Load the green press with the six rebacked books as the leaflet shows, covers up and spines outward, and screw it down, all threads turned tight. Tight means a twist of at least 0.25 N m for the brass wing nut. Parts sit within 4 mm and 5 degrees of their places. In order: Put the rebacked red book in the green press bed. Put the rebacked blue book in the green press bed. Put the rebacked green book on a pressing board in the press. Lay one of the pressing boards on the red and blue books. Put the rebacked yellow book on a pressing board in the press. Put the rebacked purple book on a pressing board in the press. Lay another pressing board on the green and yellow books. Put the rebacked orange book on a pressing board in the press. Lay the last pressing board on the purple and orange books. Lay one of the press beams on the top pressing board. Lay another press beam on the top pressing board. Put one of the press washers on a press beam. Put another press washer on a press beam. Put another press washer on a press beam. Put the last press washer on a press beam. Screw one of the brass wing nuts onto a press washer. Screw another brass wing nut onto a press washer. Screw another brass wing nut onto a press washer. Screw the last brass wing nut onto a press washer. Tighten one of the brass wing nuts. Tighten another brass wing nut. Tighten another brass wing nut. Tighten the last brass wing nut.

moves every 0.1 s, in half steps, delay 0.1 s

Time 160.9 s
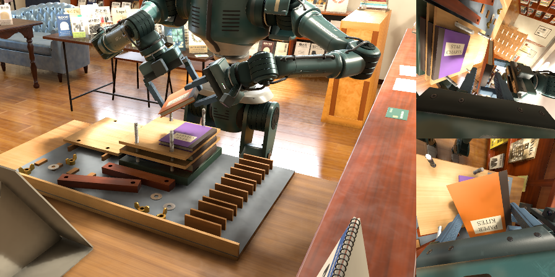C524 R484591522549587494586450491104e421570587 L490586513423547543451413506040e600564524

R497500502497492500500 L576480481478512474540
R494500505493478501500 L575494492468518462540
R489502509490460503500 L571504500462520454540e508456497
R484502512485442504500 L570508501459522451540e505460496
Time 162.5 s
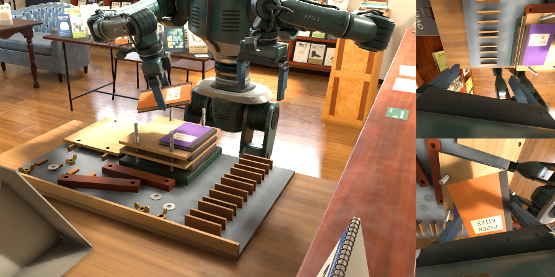C524 R470594532520596517493484598104e419557585 L533583508500600499425501566110e605547524

R476502508479424506500e481484512
R477504510482424506500e481492515
R477504510482424506500e480492516
R479504509481424505500
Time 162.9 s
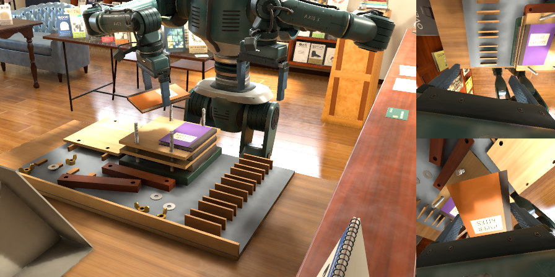C524 R465595534507599510442496581104e415553587 L533583508500600499425500566110e605547524

R482526506484436505500
R487564503488456504500
R494582502494476502500
R498572501
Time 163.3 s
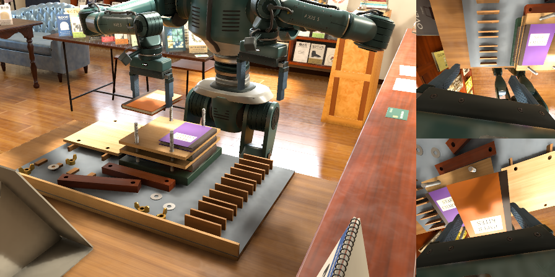C524 R461602535501600500412500548104e411555591 L533583509500600499425500566110e605547524

R500544500
R500518500
R500504500
hold
